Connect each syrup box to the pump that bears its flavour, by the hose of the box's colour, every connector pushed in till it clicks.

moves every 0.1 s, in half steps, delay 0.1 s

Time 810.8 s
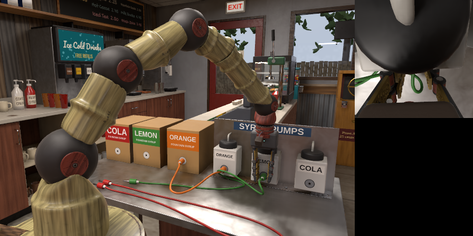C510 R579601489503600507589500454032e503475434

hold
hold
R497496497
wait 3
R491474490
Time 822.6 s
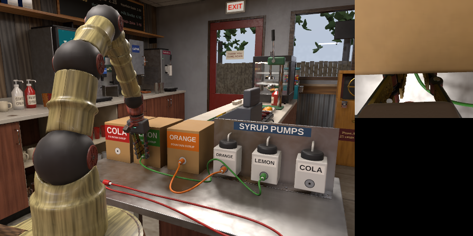C510 R455599555510598520589501454029e442466459

hold
hold
hold
hold
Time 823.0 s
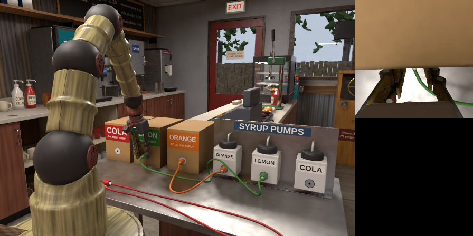C510 R455599555510597520589501454033e442466458

hold
R497478488500500500495
R491456476
R482436461500490500500
R472438444500478500500
R462462424500454500500
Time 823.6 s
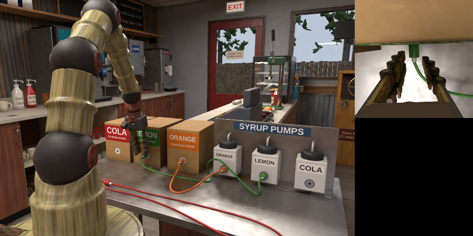C510 R453593551510597521590501456030e441461453

R453490409500434500500
R448508400500422500500
R446510399500418500500
R446512399500416500500
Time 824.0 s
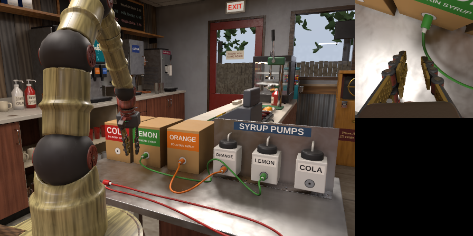C510 R444589535501597524600500494028e439453439

R447512398500416500500e498482460
R447512398499416502500e499486462
R449512398499418502500e498490464
R451514404499422502500e496496470
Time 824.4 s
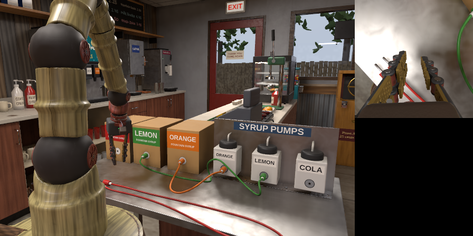C510 R433591515489597521587499549028e438448428

R453512413499428502500
R466524434499446502500
R479536458499466502500
R494540480499484502500
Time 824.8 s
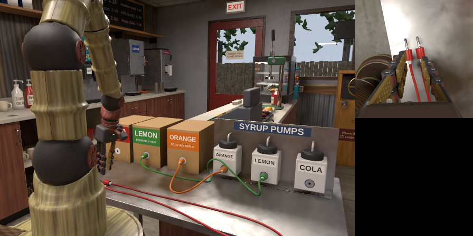C510 R425594500480597515557499582028e437447422

R499530493
R501514498
hold
hold
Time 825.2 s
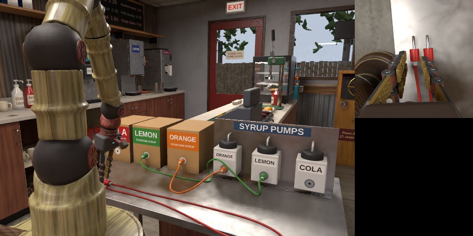C510 R423602496478597512548500588028e437450426

hold
hold
R503514497500496500500
R506528496500494500500
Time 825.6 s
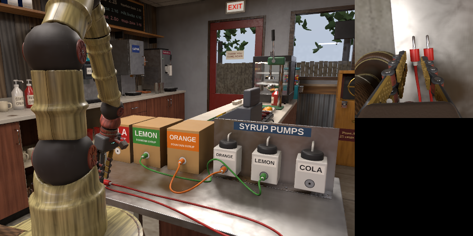C510 R423602496478597512548500588028e437450426

R504534495
R503528497500498500500
R502524496500498500500
R502522496
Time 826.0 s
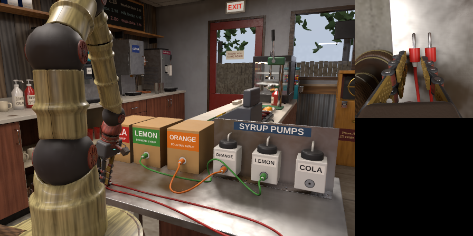C510 R424609496478597511546500589028e438453431

hold
hold
R501504498500500500472
hold
